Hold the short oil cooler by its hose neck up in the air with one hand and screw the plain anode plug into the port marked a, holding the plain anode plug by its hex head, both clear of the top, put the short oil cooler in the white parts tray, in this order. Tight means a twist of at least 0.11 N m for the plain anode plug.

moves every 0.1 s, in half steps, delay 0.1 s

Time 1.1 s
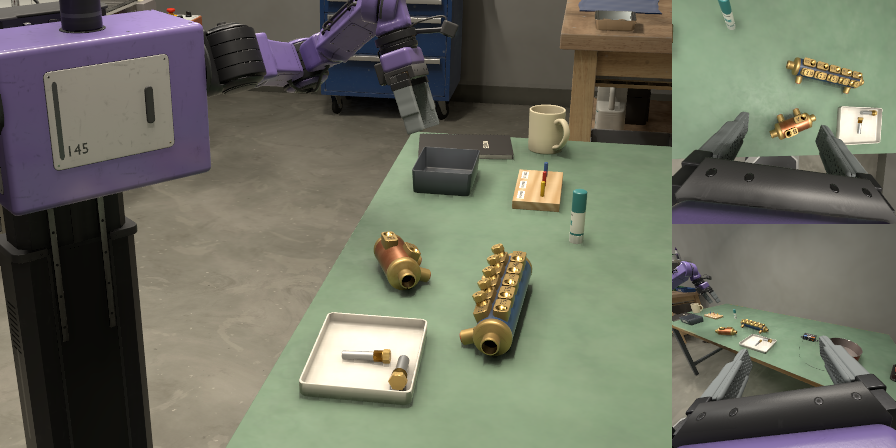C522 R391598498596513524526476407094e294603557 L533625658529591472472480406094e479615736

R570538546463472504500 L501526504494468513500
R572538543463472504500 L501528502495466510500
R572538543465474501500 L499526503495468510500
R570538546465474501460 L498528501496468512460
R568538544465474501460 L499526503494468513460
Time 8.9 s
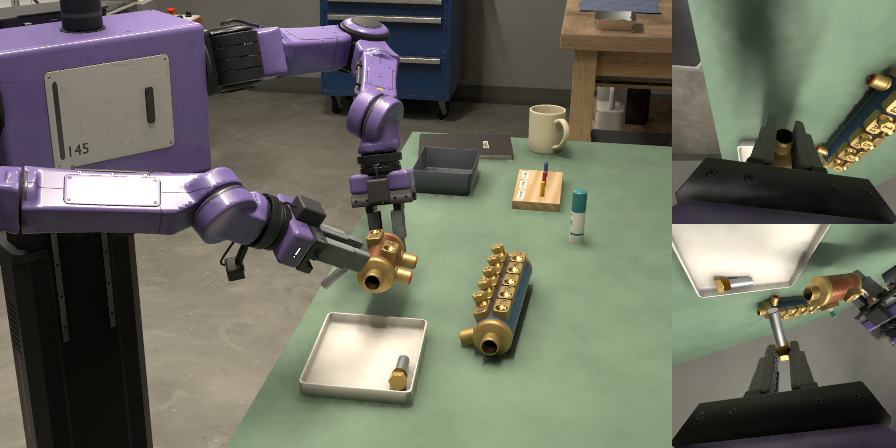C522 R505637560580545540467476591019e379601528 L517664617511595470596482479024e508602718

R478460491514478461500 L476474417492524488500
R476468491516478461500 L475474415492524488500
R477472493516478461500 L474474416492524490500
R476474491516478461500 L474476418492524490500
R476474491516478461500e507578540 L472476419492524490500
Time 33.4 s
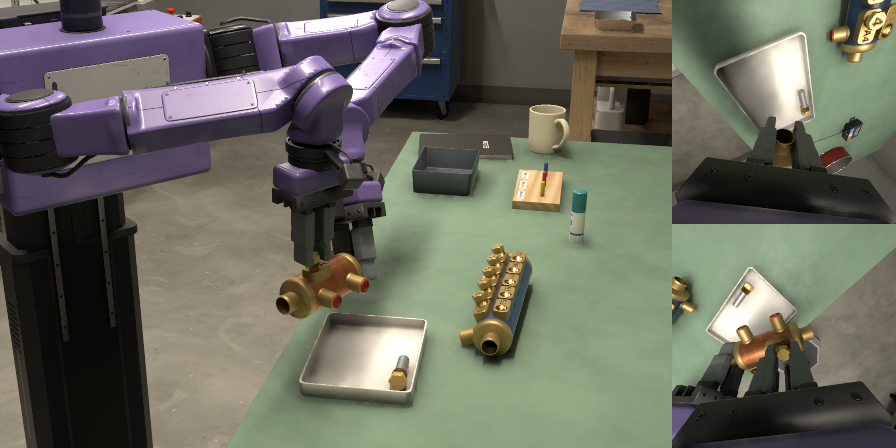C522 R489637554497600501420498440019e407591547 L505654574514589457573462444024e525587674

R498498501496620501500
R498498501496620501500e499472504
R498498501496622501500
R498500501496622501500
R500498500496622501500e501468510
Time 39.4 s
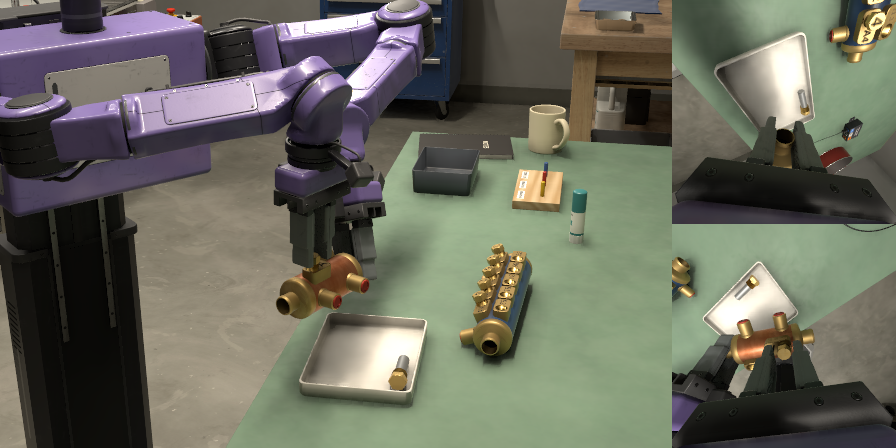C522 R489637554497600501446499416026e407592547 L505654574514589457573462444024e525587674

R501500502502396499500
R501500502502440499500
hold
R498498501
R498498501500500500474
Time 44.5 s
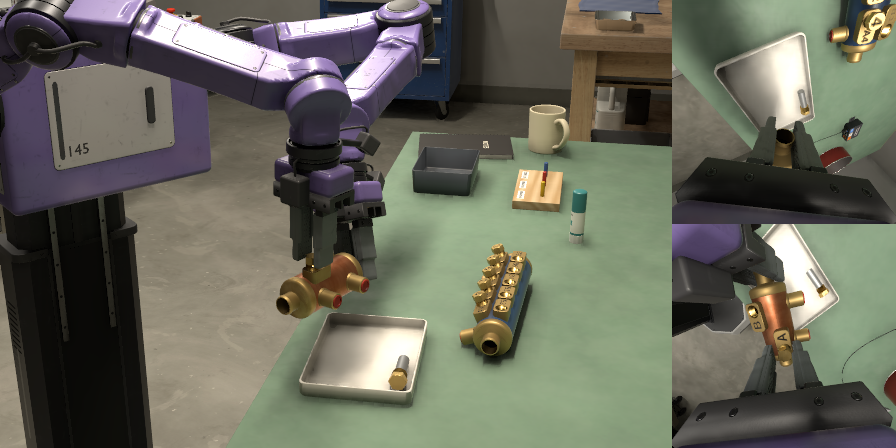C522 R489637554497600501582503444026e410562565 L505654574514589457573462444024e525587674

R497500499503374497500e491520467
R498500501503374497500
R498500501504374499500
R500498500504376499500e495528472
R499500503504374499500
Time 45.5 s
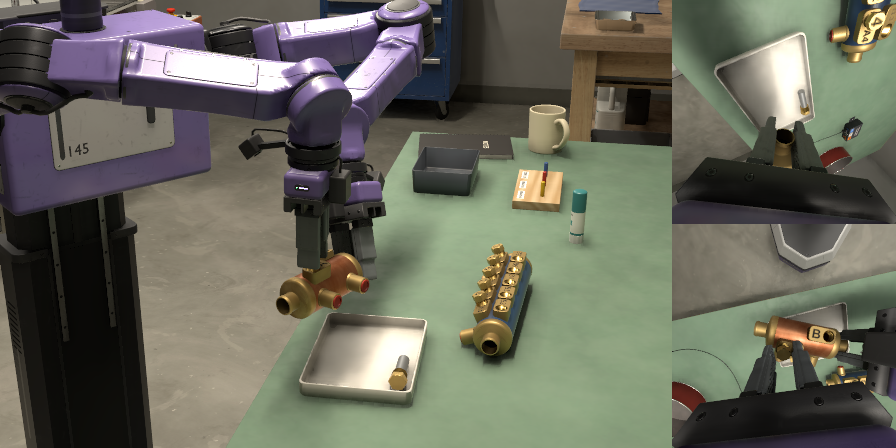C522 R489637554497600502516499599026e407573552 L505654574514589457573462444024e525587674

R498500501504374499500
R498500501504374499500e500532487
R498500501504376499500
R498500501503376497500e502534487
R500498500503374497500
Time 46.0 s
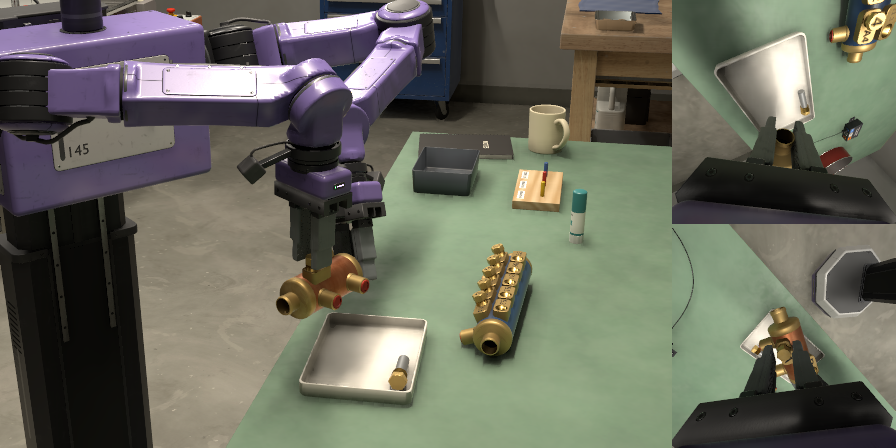C522 R489638554497600502425497566026e407580549 L505654574514589457573462444024e525587674

R499500503503374497500e503536490
R499500503503374497500
R498500501501374497500
R498500501501374497500e501532496
R498500501501374497500
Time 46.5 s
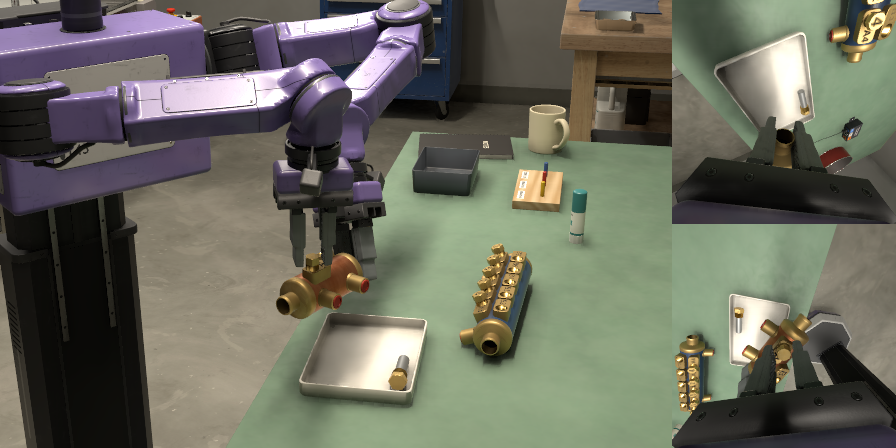C522 R489638554497600501404498472026e407587547 L505654574514589457573462444024e525587674

R498500501504374499500e502536499
R500498500504398499500
R500498500502442499500
hold
hold
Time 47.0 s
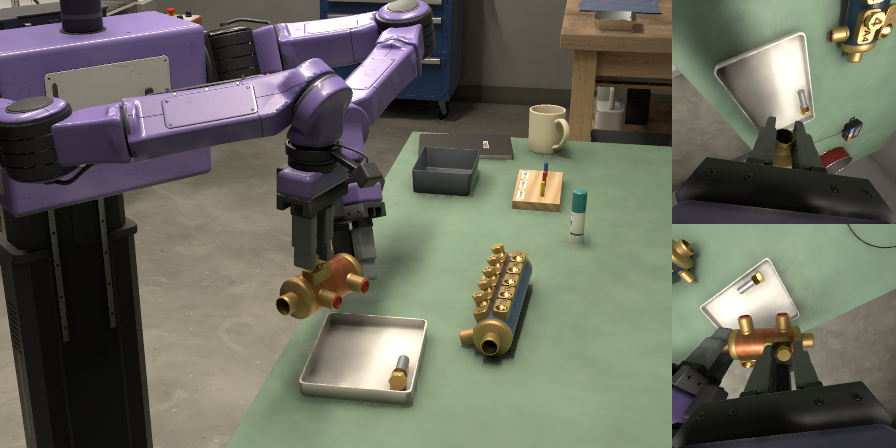C522 R489638553497600502450500413026e407593547 L505654574514589457573462444024e525587674

R499500503500500500474
hold
hold
hold
R498498501500524500500
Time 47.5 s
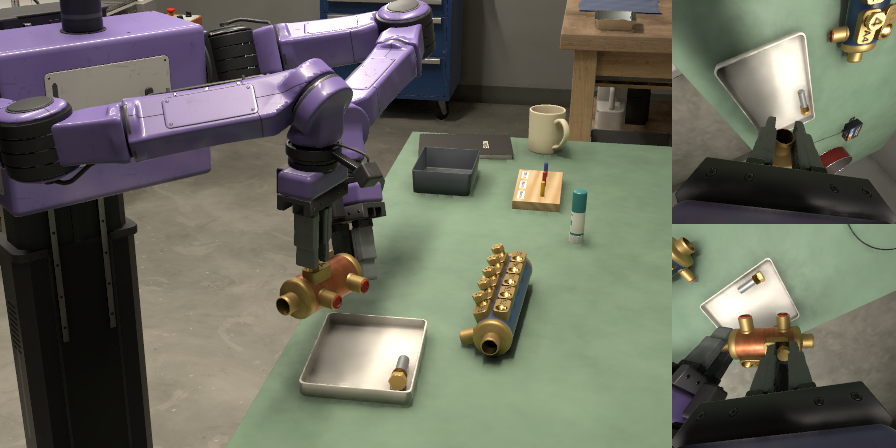C522 R489638554497600501450500413017e407593547 L505654574514589457573462444024e525587674

R498498501498564501500e497488499
R498498501496600501500
R499500503496616501500
R499500503496620501500e494472500
R498500501496620501500
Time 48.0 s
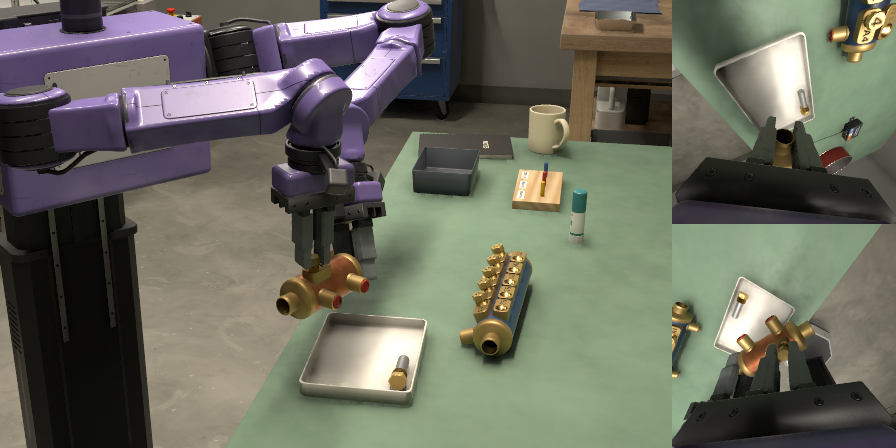C522 R489638554497600501409498458017e407589546 L505654574514589457573461444024e525587674

R498498501496620501500
R498498501497620503500e498470507 L497494499497500503500
R499498503497620503500 L498494501
R499500503496620501500e501474508
R499500503496620501500
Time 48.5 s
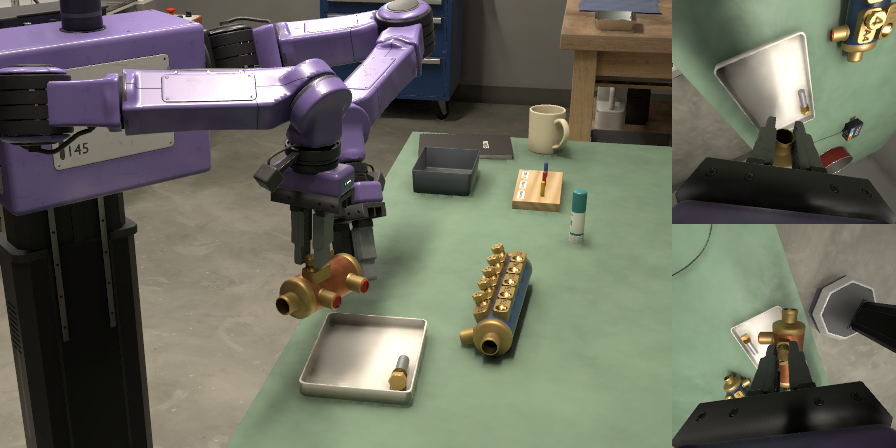C522 R489638554497600501414497551017e406583547 L505654574513589457573462444024e525587674

R498500501496620501500
R498498501496620501500e502472512
R498498501496620501500
R498498501497620503500
R500500500499620503500e502472518
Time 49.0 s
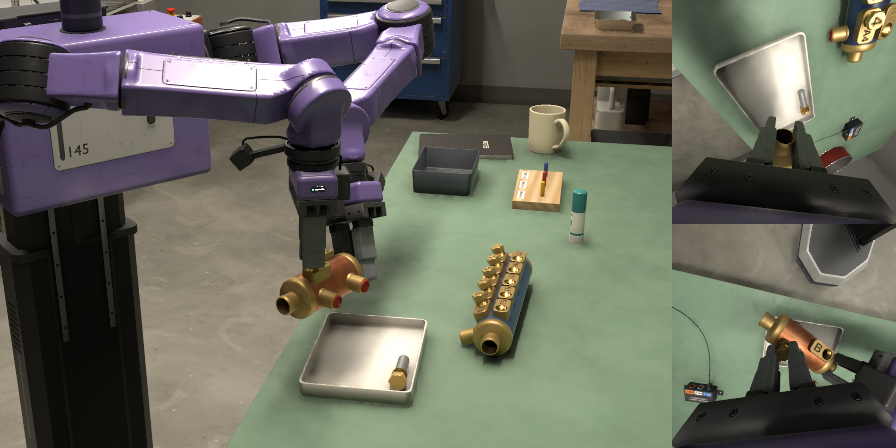C522 R489638554498600501492499600017e406576550 L505654574514589457573462444024e525587674

R500500500496620501500
R498500501496620501500e506476517
R498498501496620501500
R499498503496620501500
R498498501496620501500e506476523
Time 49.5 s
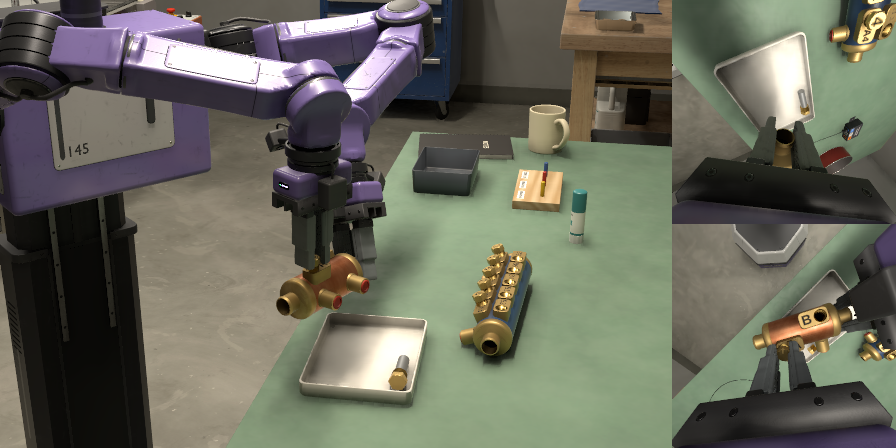C522 R489638554497600502578501563017e407569555 L505654574514589457573462444024e525587674

R499498503496620501500
R498498501496620501500
R500498500496620501500e507480527
R500498500498598501500
R500500500498558501500
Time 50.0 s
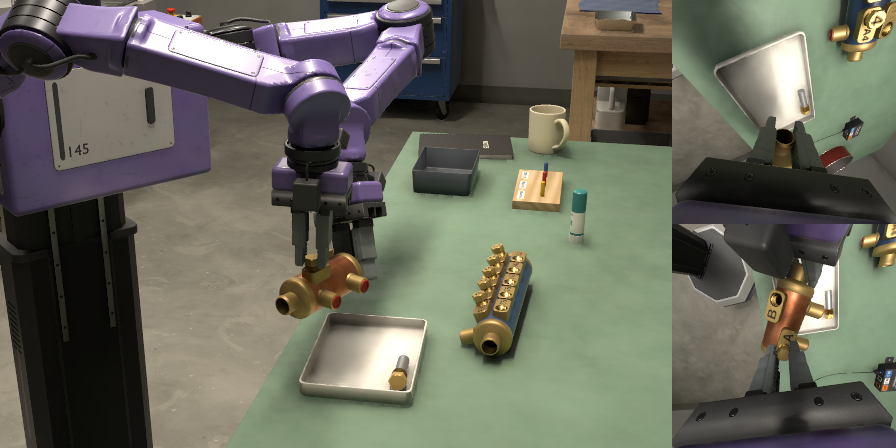C522 R489638554497600501597503474019e409564561 L505654574513589457573462443024e525587674

hold
hold
R498498501
hold
R499498503500502500521
hold
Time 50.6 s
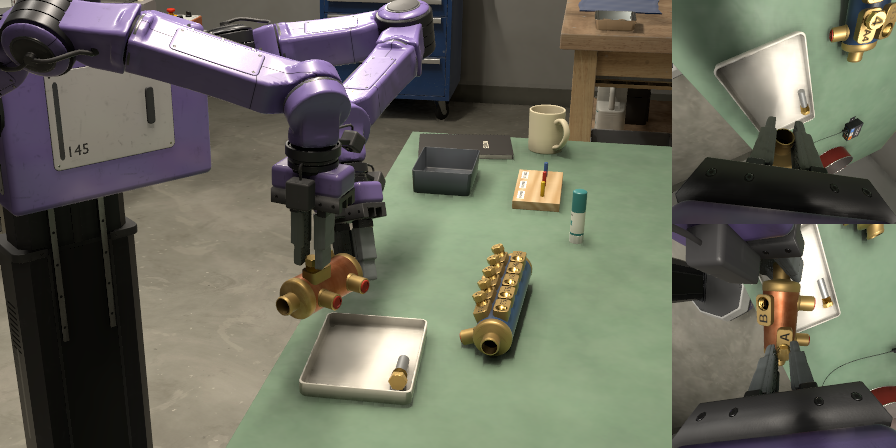C522 R489638554497600501591503459019e409563562 L505654574513589457573462444024e525587674

hold
hold
R498494501
R498484501
R496472499499500498500 L498496501497498503500
R487460500498500494500 L498498505498496505500
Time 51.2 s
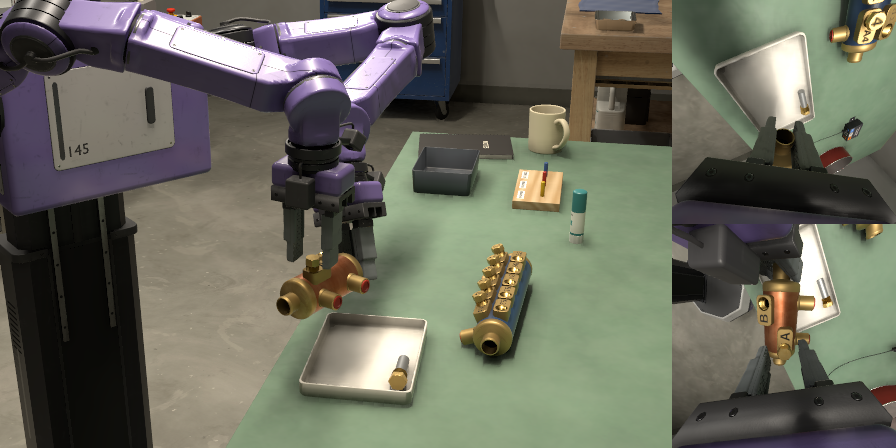C522 R489637554497600501591503458040e409563563 L505654574513589457573462444024e525587674

R474454498496500489540 L499504509501492510500
R457450498494500481540 L500510513505486515500
R440454497492500475540e403420482 L501516516507480521500
R425462498490500470500 L501522521508476525500
R422472501490498470500 L504528524510472528500
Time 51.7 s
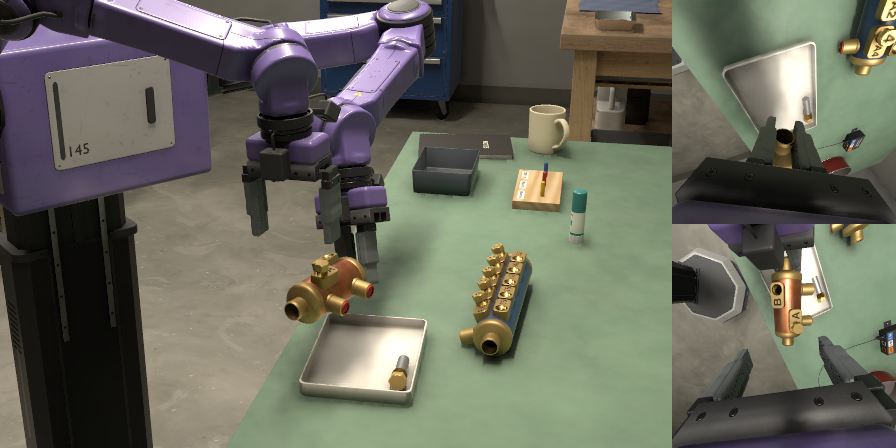C522 R482627553508600497590491458094e397550561 L505657576510592462581470449024e525587674

R429480501490498472500 L504534524512472530500
R444486502493500479500 L504540524512472528500
R460492501497500486500 L503542520508476525500
R477496501497500492500 L503538516505482520500
L501528510503488514500
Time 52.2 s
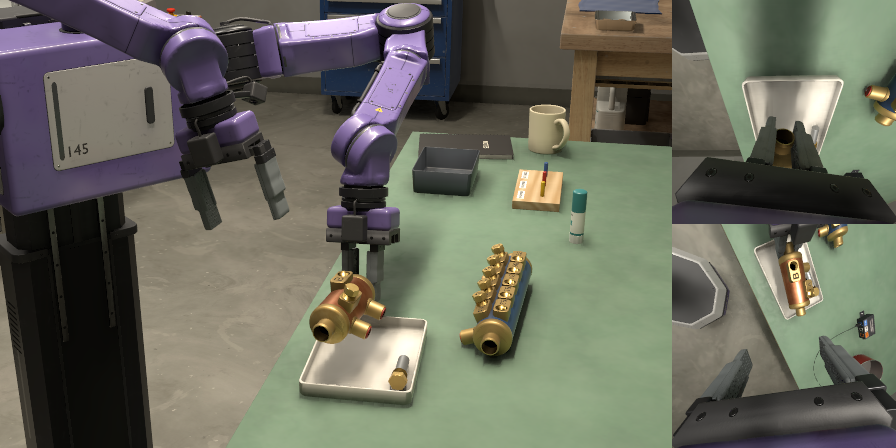C522 R468623553529595491587470460094e375537561 L506666581497596473594494466024e526589674

R496498501 L500514506501492508500
hold
hold
L498494501
hold
hold
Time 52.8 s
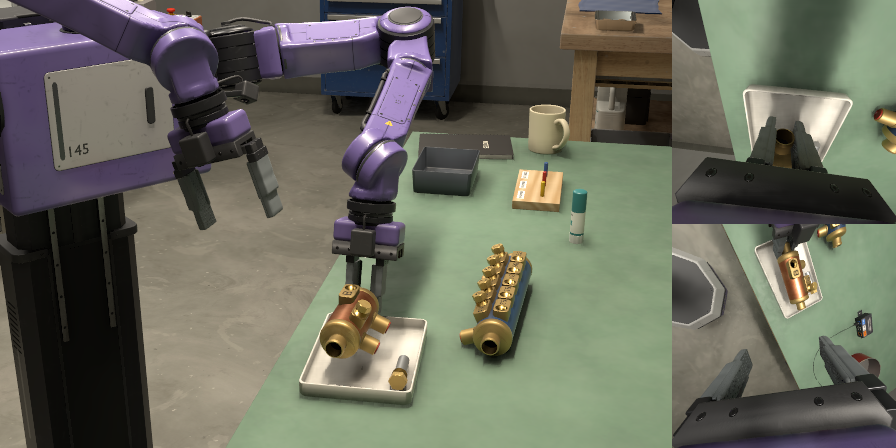C522 R467622553530595490586469460094e373537561 L506670583492597476596501472024e526591674

L499502498496502499500
L499512498
L497524499494502500500
L498530501e500518494
Re498502494 L498530501e501518496
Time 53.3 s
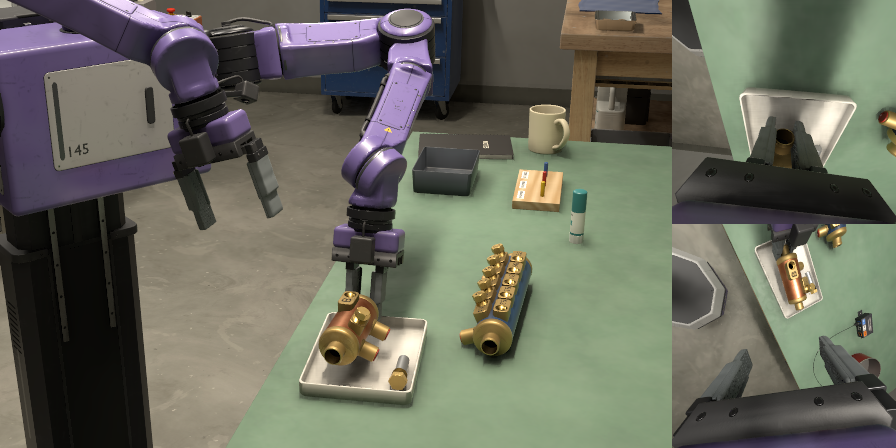C522 R467622553530595490586469460094e373537561 L506674582492596475596500471024e526591673

L500524500496500499500e500516494
L500514500e499512496
L499504498e499506498
Re496506499 L498500501e501506502
L498500501500500500510e500504500
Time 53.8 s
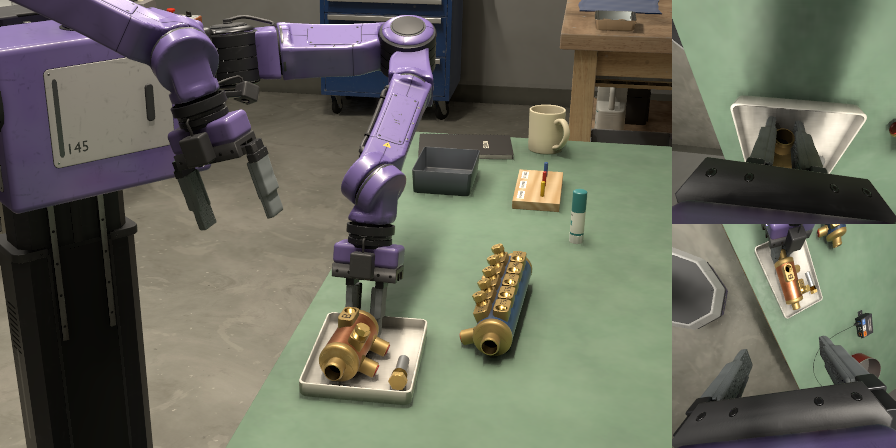C522 R467622553530595490586469460094e373536560 L506679582493596474596499471024e526594672

L498500501500500500506
hold
hold
hold
hold
L501494502
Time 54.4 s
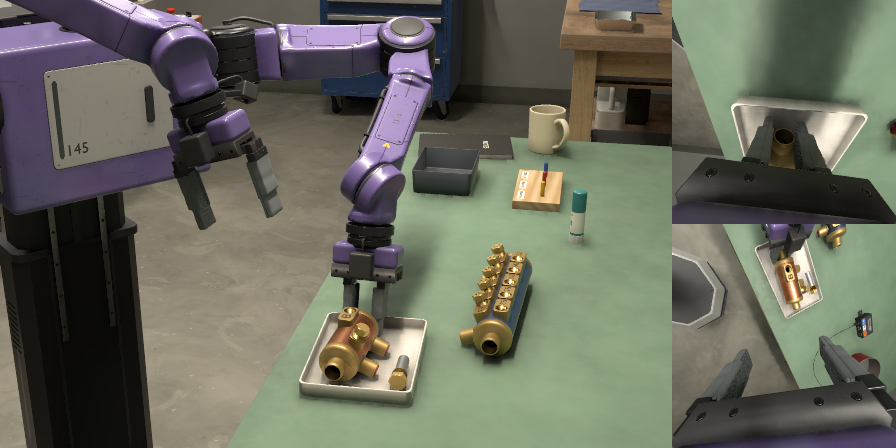C522 R467622553530595490586469460094e373537560 L506679582493596474596499471030e526594672

L502488506
L503474509
L503460516
L505440521
L506422525500500500540
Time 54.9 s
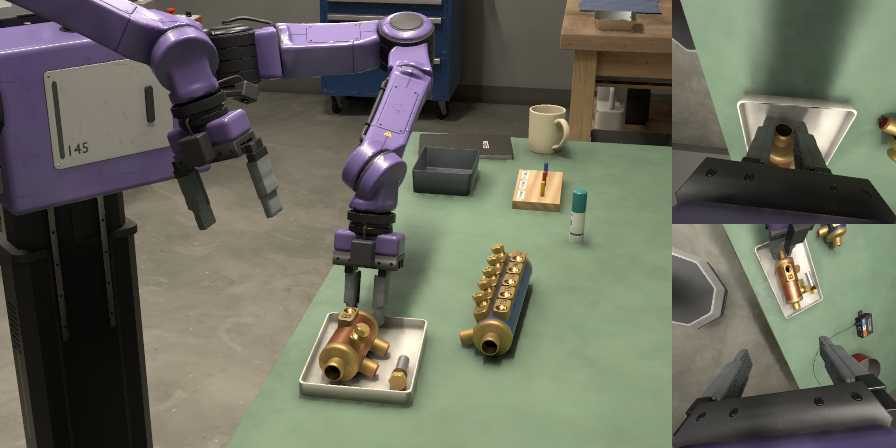C522 R467622553530595490586469460094e373537560 L507674584493596474596499471030e526593675

L510406528500500500540
L510396530500500500540
L508400529500500500524e489486548
L506414525e491496535
L506438517
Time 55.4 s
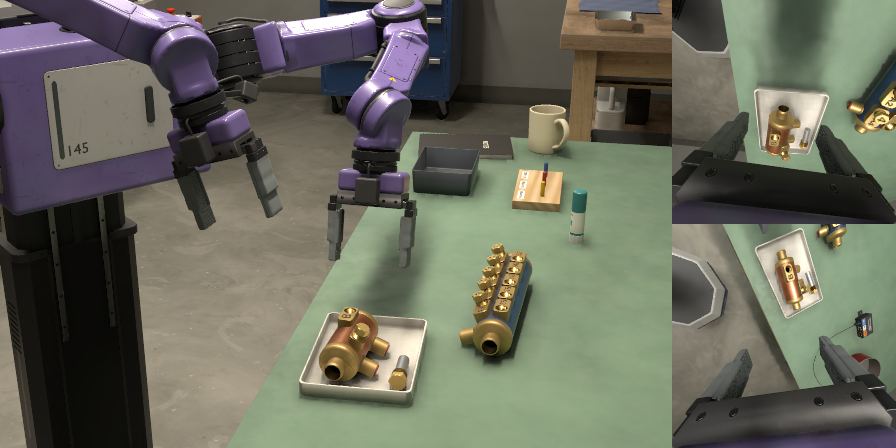C522 R467622553530595490586469460094e373537560 L509652591493596473596499471094e524588687

L504458511
hold
L501490502
hold
hold
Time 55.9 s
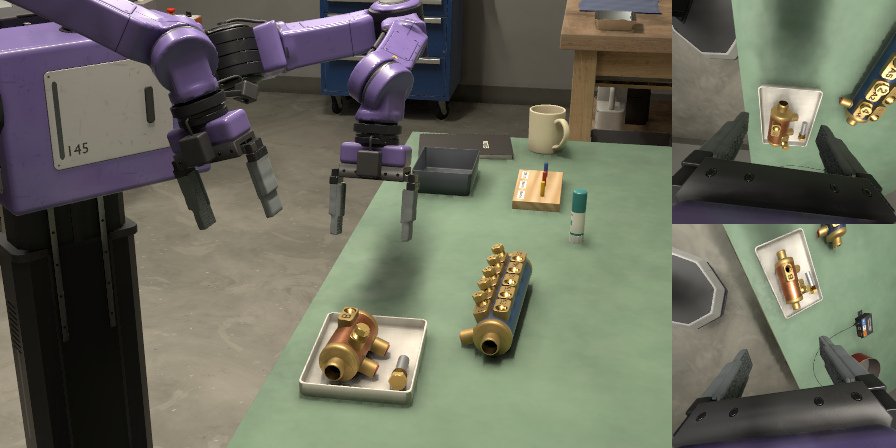C522 R467622553530595490586469460094e373537560 L509645593493596474596499471094e523588690

hold
hold
hold
hold
L501502497
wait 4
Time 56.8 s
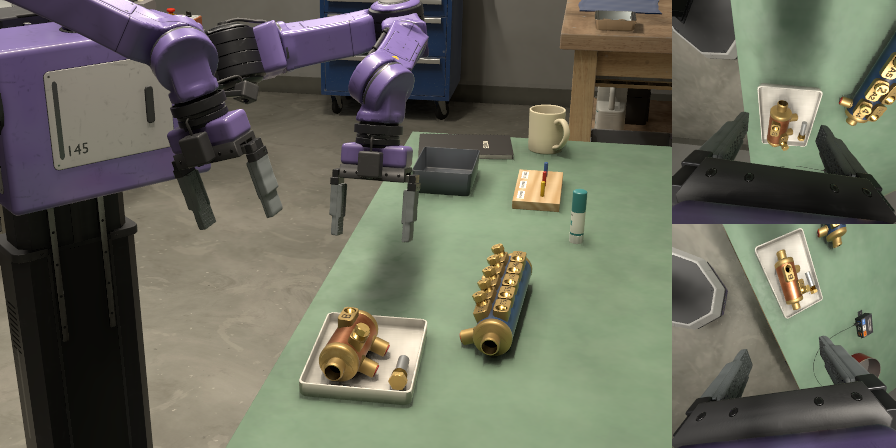C522 R467622553530595490586469460094e373537560 L510645592493596474596499471094e523588690

hold
hold
hold
hold
hold
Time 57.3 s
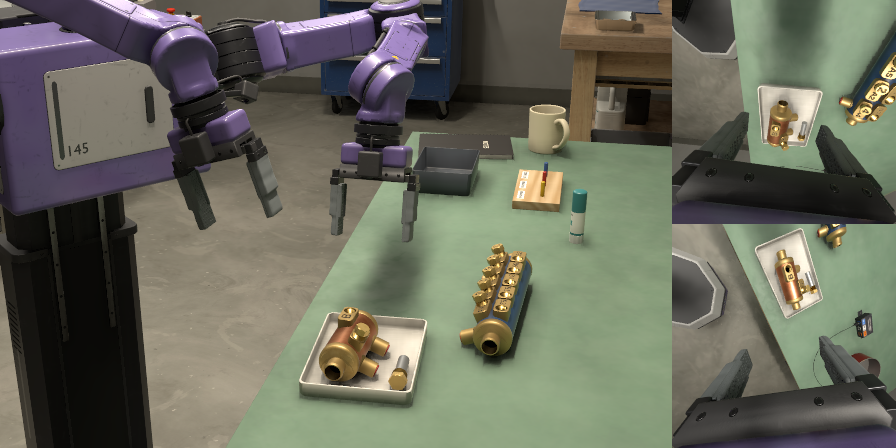C522 R467622553530595490586469460094e373537560 L509645592493596474596499471094e523588690

done
